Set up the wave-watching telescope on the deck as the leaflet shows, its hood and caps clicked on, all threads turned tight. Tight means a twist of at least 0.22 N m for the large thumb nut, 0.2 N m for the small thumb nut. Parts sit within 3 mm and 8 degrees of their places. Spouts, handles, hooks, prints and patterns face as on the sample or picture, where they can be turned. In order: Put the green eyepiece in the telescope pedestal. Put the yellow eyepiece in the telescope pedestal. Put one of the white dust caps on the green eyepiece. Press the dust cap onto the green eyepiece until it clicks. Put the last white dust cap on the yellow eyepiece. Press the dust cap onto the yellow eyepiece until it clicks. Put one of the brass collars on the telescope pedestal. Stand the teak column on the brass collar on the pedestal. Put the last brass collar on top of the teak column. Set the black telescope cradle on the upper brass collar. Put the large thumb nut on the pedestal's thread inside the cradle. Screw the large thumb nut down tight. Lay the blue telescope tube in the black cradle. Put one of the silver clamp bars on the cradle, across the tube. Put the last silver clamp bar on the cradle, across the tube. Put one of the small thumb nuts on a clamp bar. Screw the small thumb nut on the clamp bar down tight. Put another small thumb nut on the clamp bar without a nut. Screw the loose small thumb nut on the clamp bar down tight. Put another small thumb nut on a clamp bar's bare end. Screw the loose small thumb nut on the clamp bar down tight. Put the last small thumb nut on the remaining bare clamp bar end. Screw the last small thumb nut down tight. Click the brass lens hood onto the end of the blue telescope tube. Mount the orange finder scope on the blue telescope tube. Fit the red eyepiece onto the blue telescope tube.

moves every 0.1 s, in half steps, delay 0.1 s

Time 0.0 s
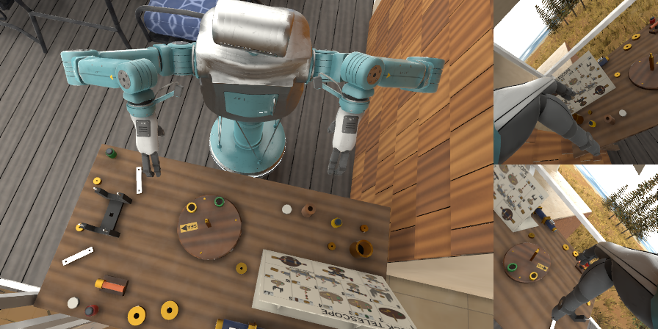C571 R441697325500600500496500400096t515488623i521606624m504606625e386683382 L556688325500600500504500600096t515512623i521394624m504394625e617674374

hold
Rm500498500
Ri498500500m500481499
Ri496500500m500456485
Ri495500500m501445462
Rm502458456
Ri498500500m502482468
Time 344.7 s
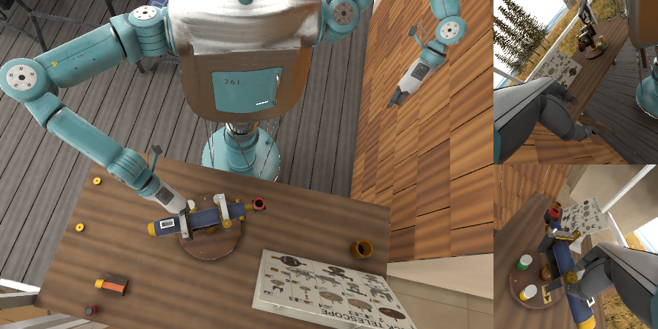C571 R452725294499600500579501439010t514529624i516565625m506544565e377654347 L616707378500600500556500583033t515486624i515420625m506456574e606633457

R503500501500582500500m500501499
R502500499500590500500
R502500499500602500500e542506446
R502500499500612500500t504516495
R504500498500616500500
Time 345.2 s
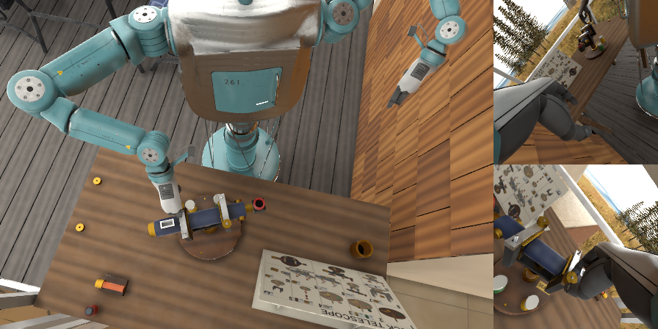C571 R452725294500600501506501400011t514528624i516564625m506545563e381657342 L616707378500600500556500583033t515486624i515420625m506456574e606633457

R504500498500616500500e589514425
R502498499501616502500
R502498499501608502500t504511498i501492498e587506445
R504500498501590502500t501502500i500499500e573488458
R504498498501562502500t500499500i500501500e551474473
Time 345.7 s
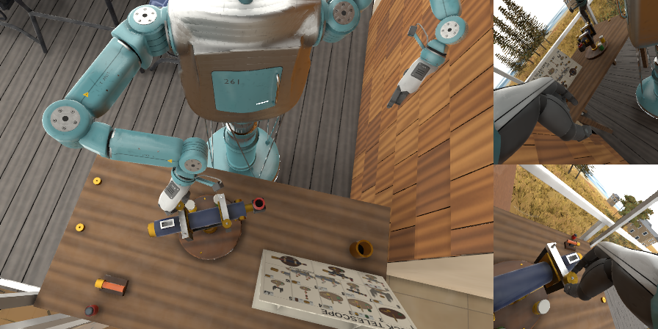C571 R452725294501600500420501439012t514527624i516564625m506545563e401660326 L616707378500600500556500583033t515486624i515420625m506456574e606633457

R502498499501532502500t500499500i500501500
Rt500498500i500502500
Rt500497500i500502500
Rt501494500i500506500m500499503
Rt501496500m500500506
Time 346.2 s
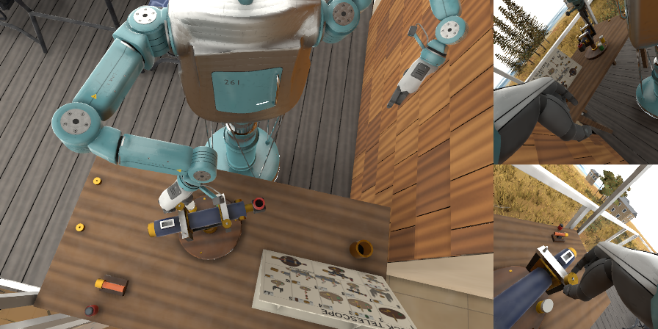C571 R452725294500600500410500457016t513525624i516567625m506545563e408657322 L616707378500600500556500583033t515486624i515420625m506456574e606633457

Rm500500506
Rt501499500i499502500m500500506
R500500500500488500500m500500505
R500500500500472500500m500499504
R498500501500444500500m500500502e464482518
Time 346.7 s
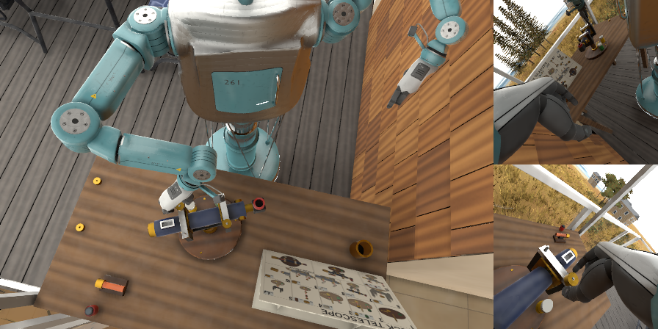C571 R453725294500600500412500452022t515521624i515572625m506544572e408657322 L616707378500600500556500583033t515486624i515420625m506456574e606633457

R498502501500416500500m500500502
R500500500500400500500
R501500502500396500500m500500501e417486555
R500498500499394498500
R500500500502394499500e424490569
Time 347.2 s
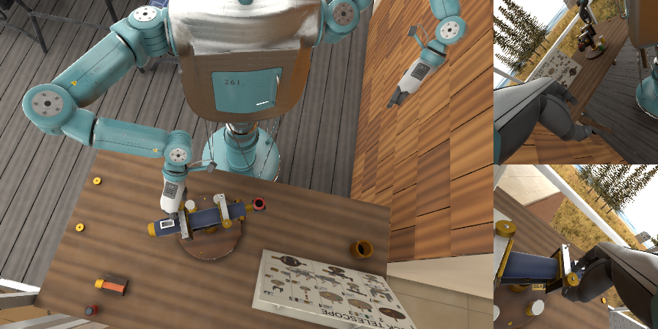C571 R452725294500600500463500407023t515521624i515573625m506543574e394653331 L616707378500600500556500583033t515486624i515420625m506456574e606633457

R498498501500396500500
R499500503500396500500
R501502502501408497500e468488541 Le502500499
R499500498501422497500e491470519
R499500498499432498500
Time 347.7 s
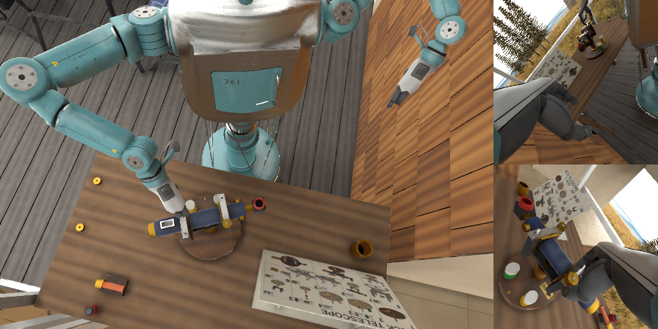C571 R452725295500600501556501417023t515521624i515573625m506543574e379651346 L616707378500600500556500583033t515486624i515420625m506456574e606633457

R501500497499436498500e505480498
R501500497500440500500e502512495
R498500496498442501500e498532495
R498500501500438500500e499546494 Le500496500
R501500502500426500500e510556482
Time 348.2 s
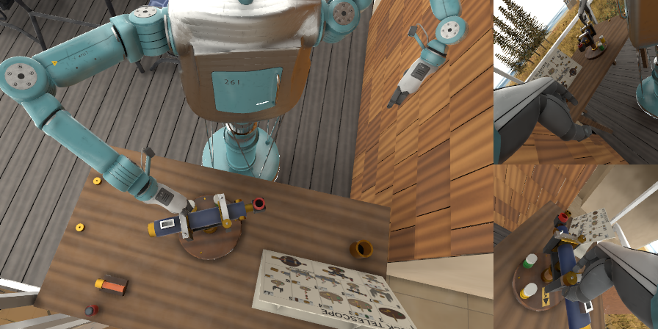C571 R452725294500600500591500458023t515521624i515573625m506543574e379650346 L616707378500600500556500583033t515486624i515420625m506456574e606633457

R503500501500412500500
R503500501499402498500
R502500499499396498500t500502500i500498500
R500500500500394500500t500508500i500493500
R500500500500396500500t500502500i500497500e575506438
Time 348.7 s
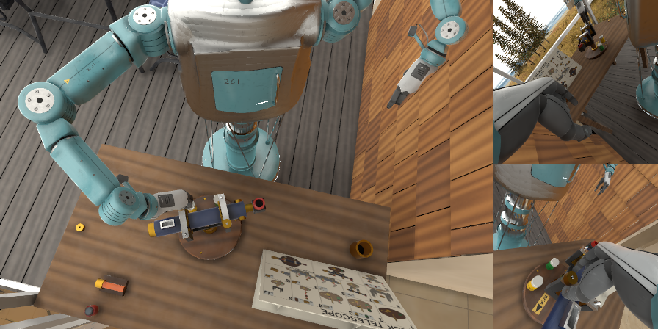C571 R452725294501600500593499537021t515522624i515572625m506543574e386660337 L616707378500600500556500583033t515486624i515420625m506456574e606633457

R501500502500408500500t501506499i501494499m500500499
R500500500498428501500t500503500i500497500m500501500
R500500500499474503500t500504500i500496500m500500501
R498500501499526503500t500503500i500502500m500500501
R498500501500568500500t500503499i500496499m500500499e448494535
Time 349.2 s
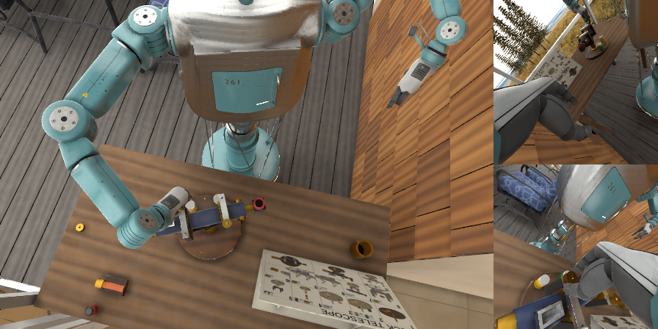C571 R453725294500600500560500580013t515527624i515567625m506544574e400662326 L616707378500600500556500583033t515486624i515420625m506456574e606633457

R498502501500592500500t501510497i501490497m500500497
R498500501500602500500t502516495i502483495
R500500500500606500500i502485496m500500497e432484563
R500500500500602500500i502485496m500500497
R500500500500598500500t503515496m500500497e455472551
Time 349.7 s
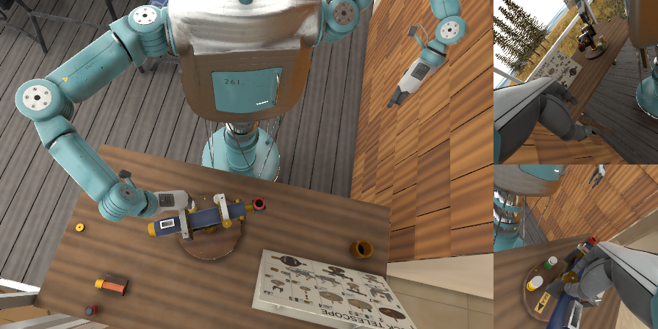C571 R452726294499600500598501519010t514529624i515565625m506544572e385660338 L616707378500600500556500583033t515486624i515420625m506456574e606633457

R500500500499588498500m500500497
R500498500499578498500m500500497
R500500500501572497500
R501500502502572499500m500500497e488508517
R501500502500576500500e493532510
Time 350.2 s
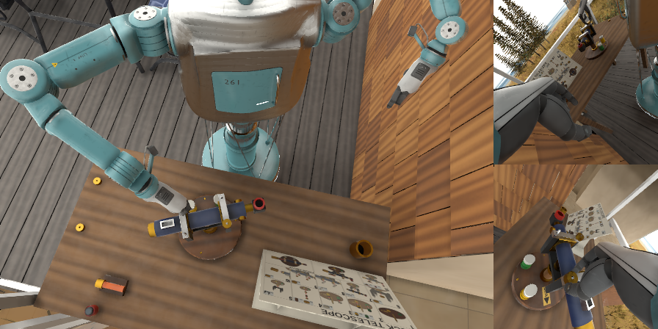C571 R452725294500600500581500441010t514529624i515565625m507544567e377654347 L616707378500600500556500583033t515486624i515420625m506456574e606633457

R500500500500576500500m500500497e497542503
R499498498499556498500
hold
Rm500501499
hold
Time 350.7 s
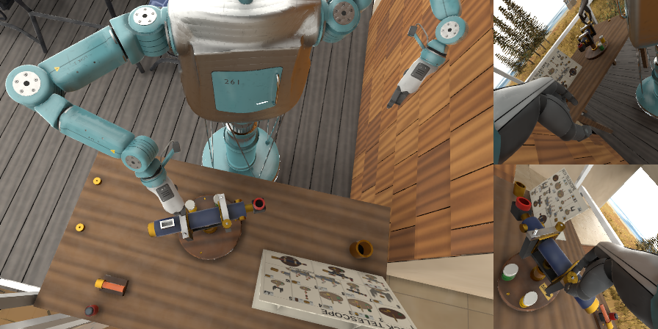C571 R452725295501600500548500412010t514529624i515565625m507544563e376661348 L616707378500600500556500583033t515486624i515420625m506456574e606633457

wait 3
R502498499
hold
hold
R502498499501542502500
R502500499501584502500
R502498499500604500500
R501498497500606500500e566516431
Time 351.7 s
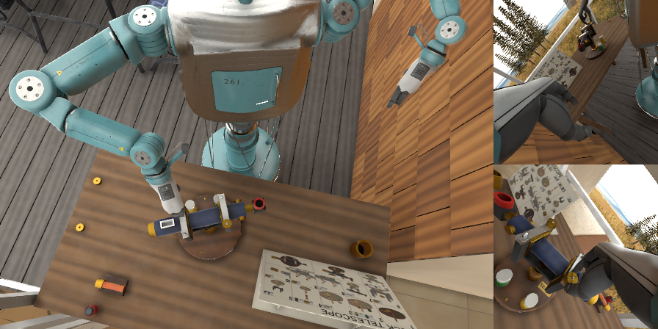C571 R452725295500600501523501403011t514529624i515564625m507545563e379662344 L616707378500600500556500583033t515486624i515420625m506456574e606633457

R501498497498606501500
R502498499499604503500t503512497i502490497
R502498499501590502500t501504499i500497499e573516448
R502498499501568502500t501500500i500501500e559494460
R502498499498526501500t501499500i500501500
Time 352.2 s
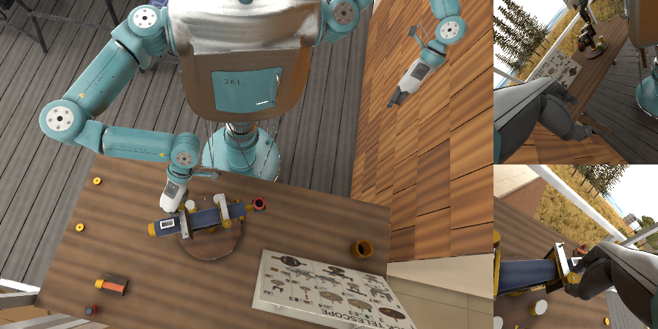C571 R452725294501600500439501421011t513528624i515565625m507545563e397667329 L616707378500600500556500583033t515486624i515420625m506456574e606633457

R500498500500482500500t501498500i500501500e491482504
R498500501500440500500t501497500i500502500
R498500501500410500500t501494500i500505500m500500502
R498500501500396500500i500505500m500499506
R498500501500394500500i500504500
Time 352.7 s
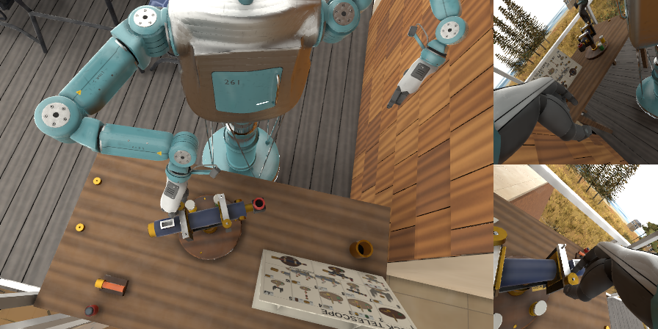C571 R453725294501600500459500409017t514524624i515569625m507545563e392663332 L616707378500600500556500583033t515486624i515420625m506456574e606633457

R498500501500394500500m500500506
R498502501500394500500t501499500m500500506
R500500500499402498500e462482548
R500500500499412498500
R499500498499418498500
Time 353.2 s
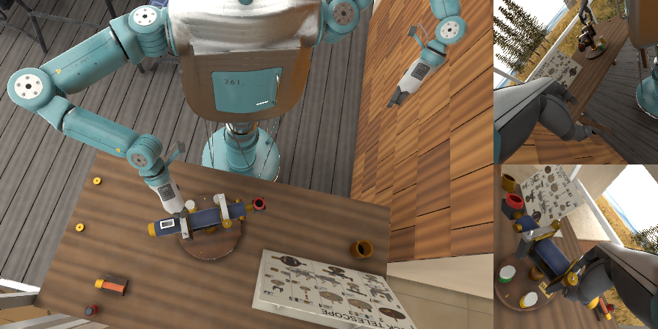C571 R453725295499600501548501412022t515521624i515573625m507544573e377660347 L616707378500600500556500583033t515486624i515420625m506456574e606633457

R499500498500422500500
R498500496500426500500
R499500498500424500500m499500501
R500500500499416498500e521528473
R503498501499410498500
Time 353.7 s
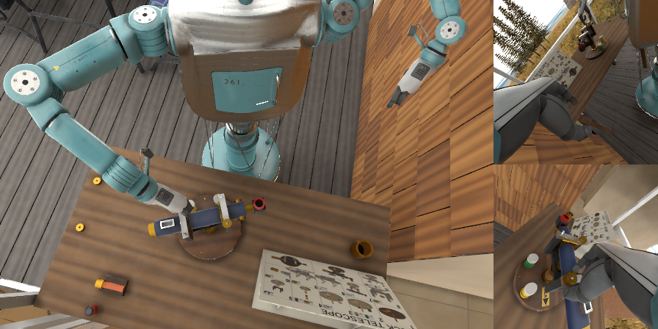C571 R452725294499600500593501462022t515521624i515573625m506544574e378659347 L616707378500600500556500583033t515486624i515420625m506456574e606633457

R501500502502402499500
R503500501500396500500
R503500501500392500500
R500500500500396500500e575504438
R500500500500412500500
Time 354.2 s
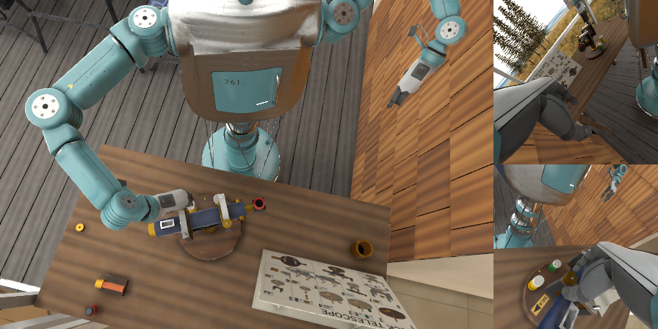C571 R453725294501600500593499538023t515521624i515573625m506544574e390665334 L616707378500600500556500583033t515486624i515420625m506456574e606633457

R500500500498434501500
R500500500498464501500
hold
hold
hold
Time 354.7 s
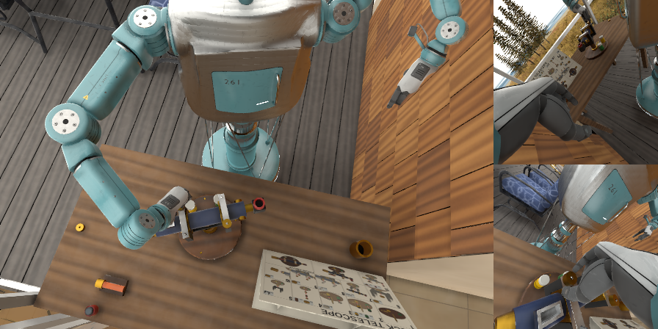C571 R453725294501600500556499583023t515521624i515573625m506544574e400665326 L616707378500600500556500583033t515486624i515420625m506456574e606633457

hold
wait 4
R500502500t500504500i500496500
R500504500
Rt500504500i500496500
Rt500504500i500496500
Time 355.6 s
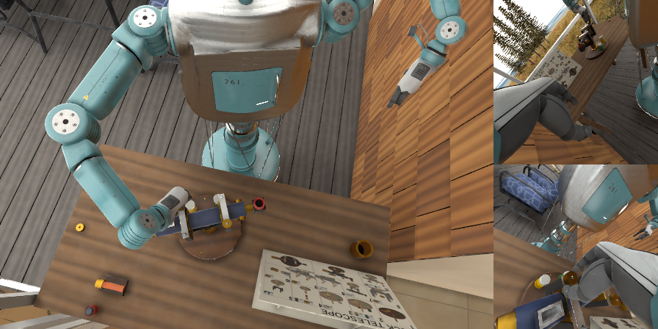C571 R453726294501600500557499582018t515524624i515570625m506544574e400666326 L616707378500600500556500583033t515486624i515420625m506456574e606633457

Ri500496500
R500500500500502500500t500503500i500495500
R500500500500506500500t500503500i500495500
R500500500500512500500t500504500i499500500
R500500500500518500500t501507499i501492498m500500499
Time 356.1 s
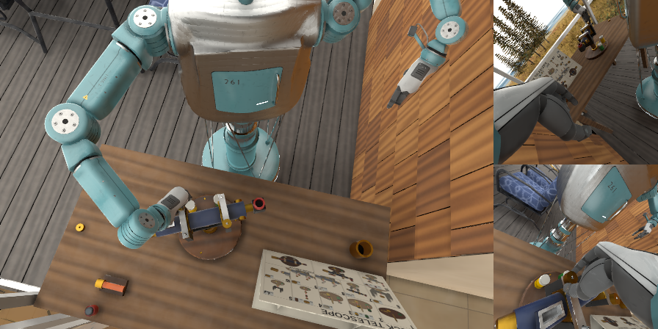C571 R453726294501600500559499581012t515527624i515566626m506544574e400666327 L616707378500600500556500583033t515486624i515420625m506456574e606633457

R500500500500526500500t502520493i503478492m500500497
R500500500500532500500t504532486i506466484
R500500500500534500500t505535484i507464482m500500497
R500500500500534500500t505535484i507464482m500500497e475494518
R500500500500534500500t505535484m500500497
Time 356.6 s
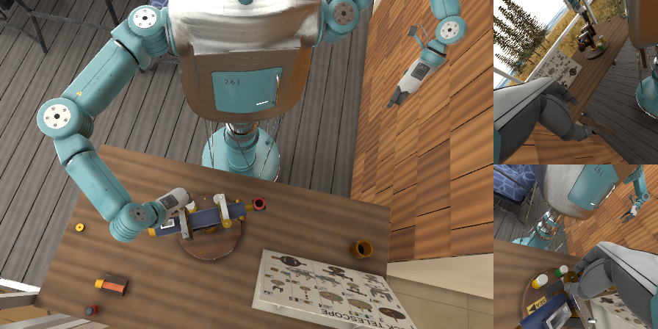C571 R453726294500600500577500564009t515530624i515564625m506544571e395666330 L616707378500600500556500583033t515486624i515420625m506456574e606633457

R500500500500534500500m500500497
R500500500500534500500m500500497
R500500500500534500500
R500500500500534500500m500500497
R500500500500532500500
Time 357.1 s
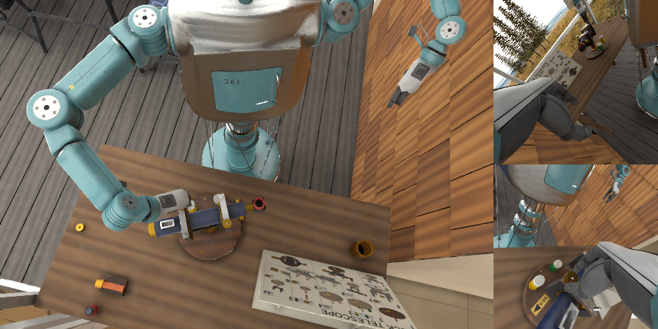C571 R453726294500600500593500538009t513530624i516564625m506544567e388665335 L616707378500600500556500583033t515486624i515420625m506456574e606633457

R500500500500532500500m500500497
R500500500499534498500e479490521
R500500500499534498500t508536483m500501498
R501500497500534500500
R501498497500534500500
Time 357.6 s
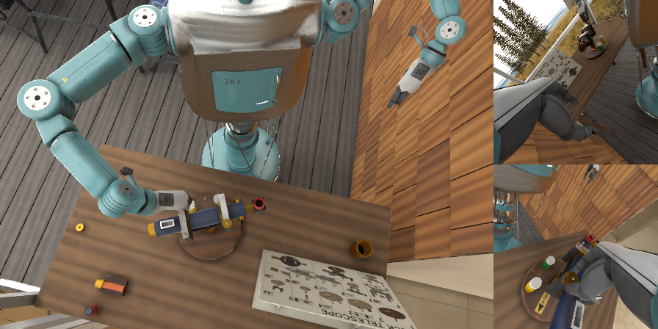C571 R453726295501600500600499509009t511530624i516563625m506545563e383664340 L616707378500600500556500583033t515486624i515420625m506456574e606633457

R501498497500534500500t510536484i506465483
R499500498500534500500
R499500498500534500500t511536483i506466483
R500500500500534500500
R500500500500528500500
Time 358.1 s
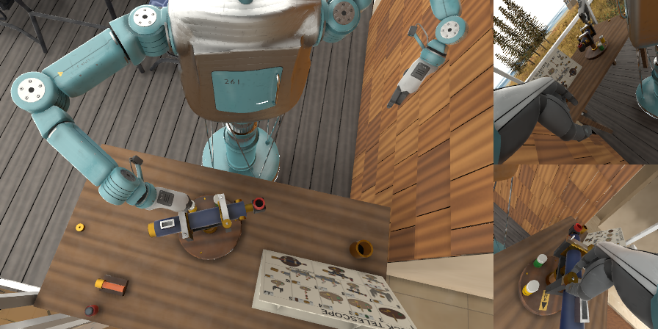C571 R453726294500600500598500479010t511529624i516563625m506545563e379662345 L616707378500600500556500583033t515486624i515420625m506456574e606633457

R499500498500520500500
R501498497500514500500t513536483
R499498498500512500500
R502500504500512500500
R502500505500512500500
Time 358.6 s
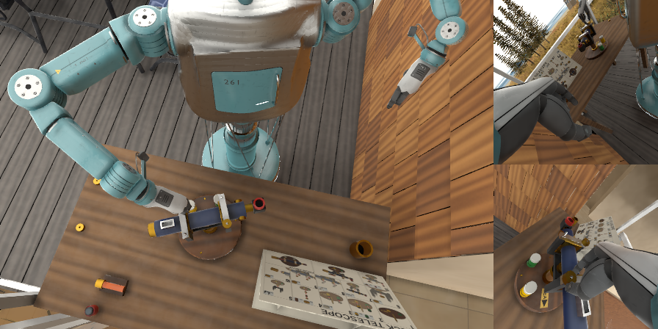C571 R452726293501600500593499464009t513530624i515563625m506545562e377662347 L616707378500600500556500583033t515486624i515420625m506456574e606633457

R502500505502508499500
R502500505502504499500
hold
Rt513536483
hold
Rt509526490i504476490
R502498505t502508498i501493498
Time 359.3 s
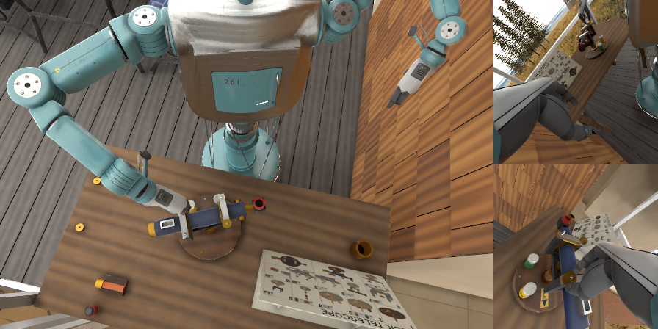C571 R452726293501600500591499460009t512530624i515563625m506545562e377662348 L616707378500600500556500583033t515486624i515420625m506456574e606633457

Rt499499500i500501500
Rt500499500i500501500
Rt501499500i500501500
Rt501499500i500502500
Rt502494500i500506500m500500502
Rt504492500i500509500m500499505
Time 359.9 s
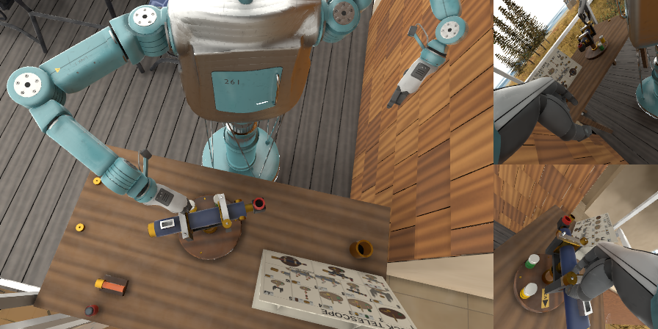C571 R453725294501600500591499459014t511527624i515566625m506545562e377662348 L616707378500600500556500583033t515486624i515420625m506456574e606633457

Rt504493500i500506500m500500506
R500500500t502497500i500502500m500500506
Rt501500500m500500506e501490497
Rm500500502
Rm500500502
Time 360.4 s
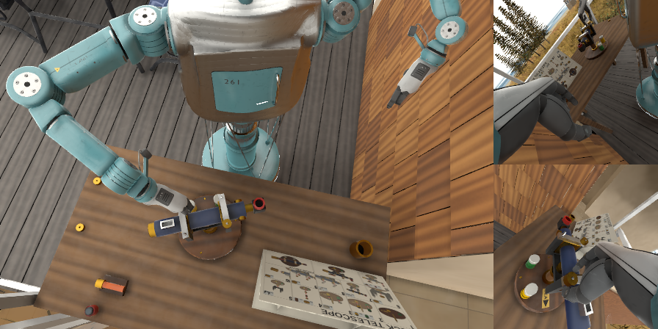C571 R453725294501600500591499460024t515520624i515573625m506544571e377661348 L616707378500600500556500583033t515486624i515420625m506456574e606633457

Rm500500502
R500500500501490502500
R499500503499476503500
R498500501499452503500m500500501
R498500501501426502500
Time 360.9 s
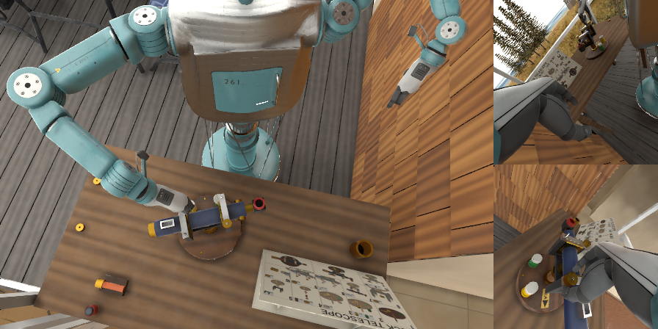C571 R453725294500600500594500467023t515520624i515573625m506544573e378661347 L616707378500600500556500583033t515486624i515420625m506456574e606633457

R502498499502408499500
R504498498500402500500m500500501
R502500499500402500500e561508442
R501500502500402500500
R500500500500412500500
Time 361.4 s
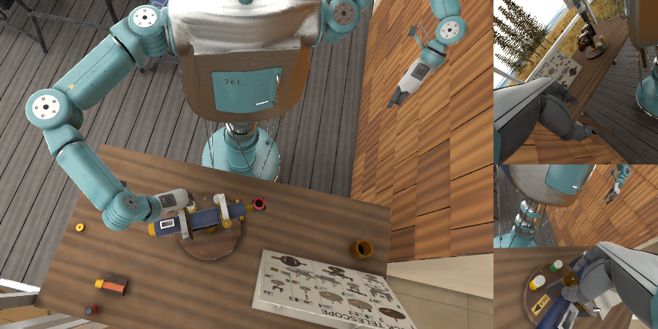C571 R453725295500600500587500549023t515520624i515573625m506544574e389664335 L616707378500600500556500583033t515486624i515420625m506456574e606633457

R500500500500426500500
R500500500501450502500
R500500500501476502500
hold
hold
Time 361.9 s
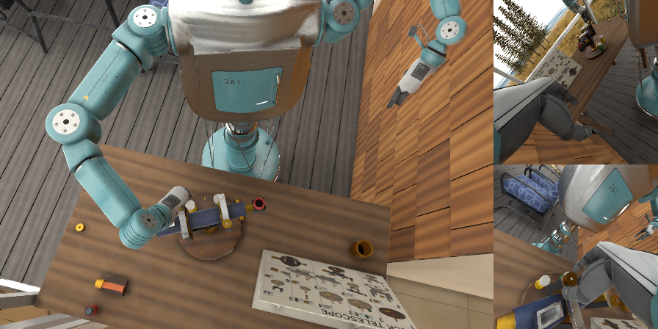C571 R453725295500600500556500583023t515520624i515573625m506544574e401665326 L616707378500600500556500583033t515486624i515420625m506456574e606633457

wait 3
Rt500502500i500497500
R500502500t500504500i500495500
R500504500i500495500
R500504500500502500500t500503501i500495500
Rt500503501i500495500
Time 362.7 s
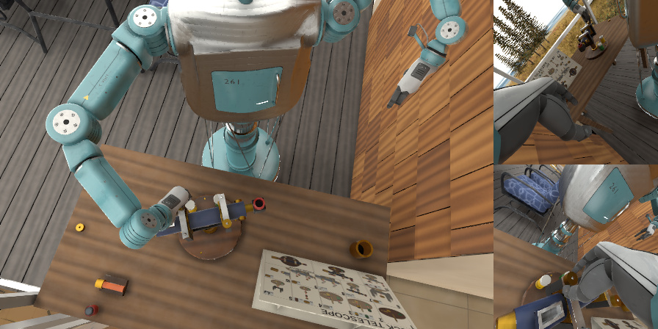C571 R453726295499600500556500583018t515524624i515569625m506544574e401666326 L616707378500600500556500583033t515486624i515420625m506456574e606633457

Rt500503500i500495500
R500500500500502500500t500505500i500495500
R500500500500508500500t500506500i500500499e493492503
R499500498500516500500t500502499i500497499
R499500498500524500500t502516495i503483494m500500498
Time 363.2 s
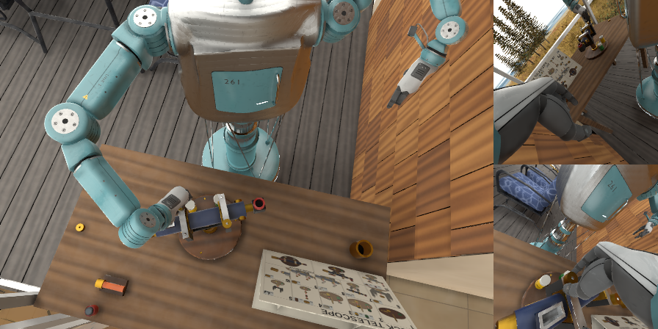C571 R453726295499600500558500581013t515527625i515565626m506544574e400665327 L616707378500600500556500583033t515486624i515420625m506456574e606633457

R500500500499530498500t503528489i505469488m500500497
R500500500497532499500t505536484i507462481m500500497
R500498500500534500500i506464482m500500497
R499498498500534500500t508536484m500500497
R501498497500532500500t511536484m500500497
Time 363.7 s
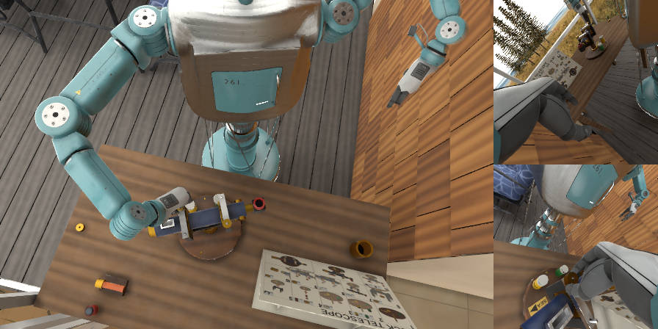C571 R453726295500600500579500562009t510529624i516563625m506544571e394665330 L616707378500600500556500583033t515486624i515420625m506456574e606633457

R500500500500524500500m500500497
R498500501500516500500
R498500501500512500500m500500497
R498500501500512500500
R497500499498512501500t513536484m500500497
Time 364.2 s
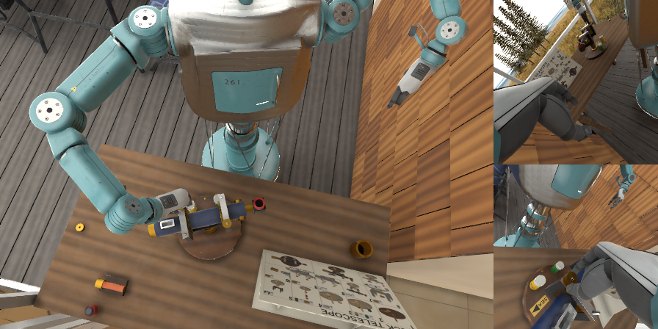C571 R453726294500600500588500547009t509529624i516562625m506544566e390665333 L616707378500600500556500583033t515486624i515420625m506456574e606633457

R498500501498514501500e489490509
R498498501500522500500t515536484m500501498
R497498499500528500500
R496500500500524500500
R496500502500518500500t516536483i506467483m500500499
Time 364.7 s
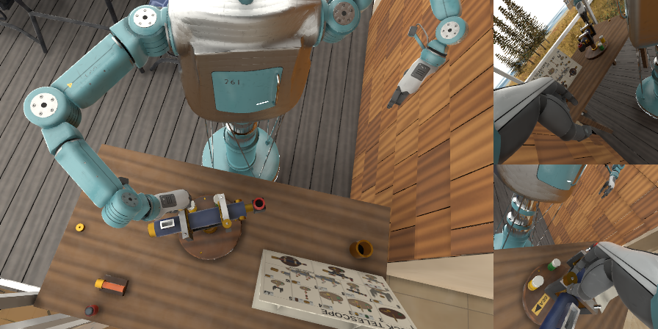C571 R453726294500600500595500531009t508530624i516562625m506545563e387664336 L616707378500600500556500583033t515486624i515420625m506456574e606633457

R496500502500514500500
R498500501500512500500
R498498501500512500500t518536483
R496498502500512500500
R496500502500512500500
